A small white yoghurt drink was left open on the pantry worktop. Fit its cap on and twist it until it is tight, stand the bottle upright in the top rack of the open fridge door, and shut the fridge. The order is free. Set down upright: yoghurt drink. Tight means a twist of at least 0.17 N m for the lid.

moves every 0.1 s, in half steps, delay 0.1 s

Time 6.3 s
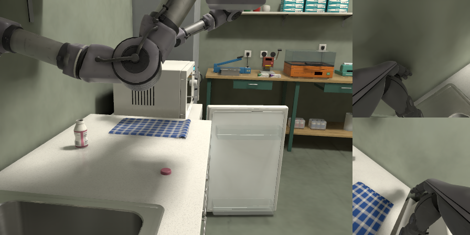C516 R465548605500600500401500514096t515488623i526605624m505606625r484606622l460602603e565472618 L381548399500600500599500486096t515512623i526395624m505394625r484394622l460398603e484515402

hold
R497498494498500500500 L502498500500498500500
R490494483494498499500 L508498501500496500500
R479486461488494498500t500503501i500497501m500496500r500496500l501497501 L516494500500494500500t500497501i500503501m500504500r500504500l501503501
R468478437482492498500t500507501i499493501m500493500r501493500l501495503 L524490499500490500500t500493501i499507501m500507500r501507500l501505503
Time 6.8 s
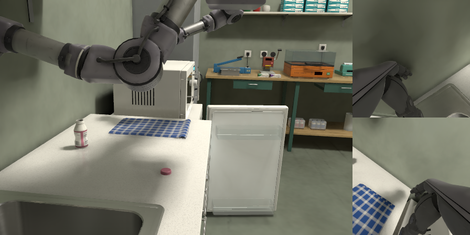C516 R463547603501600497401501513096t515488623i526605624m505606625r484606622l460602603e565475616 L382548399500600500599500488096t515512623i526395624m505394625r484394622l460398603e485515402

R457472415475488494500t500510501i499490501m500490500r501490500l501493503 L535486499500484500500t500490501i499510501m500510500r501510500l501507503
R451470402471486494500t500506500i499490500m500490500r501490500l501494503 L544484500500480500500t500489500i499510500m500510500r501510500l501506503
R446464394468484496500t500505500i500497500m500495500r500495500l501495502 L554480501500476500500t500490500i499509500m500511500r501510500l501505502
R444464391468484496500t500501500i500501500m500499500r500497500 L561476500500472498500t500490500i499510500m500511500r501510500l501506502
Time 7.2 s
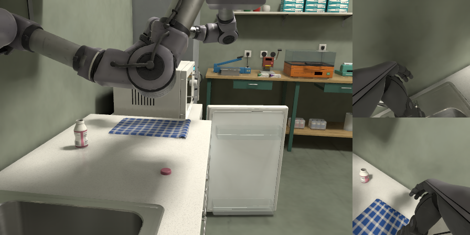C516 R454541584505598479400506504081t515498624i525593626m505594625r485594622l462594607e560498604 L390545399499600500600501501078t515500624i525407626m505406625r485406622l462406607e492518400

R446466394469486494500t500510501i500497500m500498500 L564474501500470498500t500490500i499510500m500511500r501511500l502508502
R446466396467486493500t500502500i500499500 L566474501500470500500t500489500i499510500m500511500r501511500l502509501
R446466394467484493500t500502500m500499500 L570474502502470500500t500495500i499506500m500503500r501506500l502509501
R446468396469486494500t500509500i500496500m500497500 L568474503502470498500t500490499i500504499m500502499r500505500l502508500
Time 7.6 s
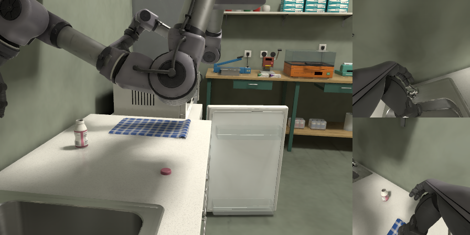C516 R443534560512589457401509491075t515503625i525592626m505592625r485593622l462592608e540518583 L404539399499600499597501522052t515487624i524420626m505420625r486420622l464417609e502521399

R444468393469486494500t500499500i500499500m500499500 L566474501500470498500t500501500i500502500m500502500r500501500l500501500
R444466391466486495500l500498501 L570474502500468498500t500499500i500503500m500505500r500503500l500502500
R446468396468486496500m500501500 L568474501500468498500t500499500i500501500m500500501l501503500
R446468394469486494500l500499500 L568474503500468498500t501483498i499508499m500502500
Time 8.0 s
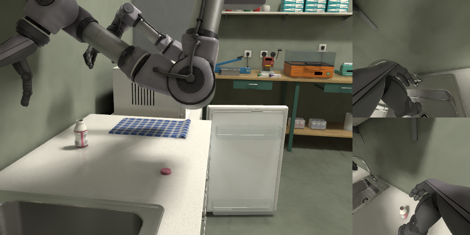C516 R432526537521576439403509478074t515503625i525591626m505591625r485593622l463591608e519525562 L419533399499600500590501544046t515485624i523423626m505423625r487423622l465421609e512524399

R444468393469486494500l500501500 L566474501500470498500t500499500i500501500m500502500r500501500l500501500
R446468394468486496500 L568474501500470498500t500498500i500502500l500501500
R444468391468486496500l500500501 L564476501500472498500t499506501i500497500
R444468393468486496500l500499500 L556480504500476498500
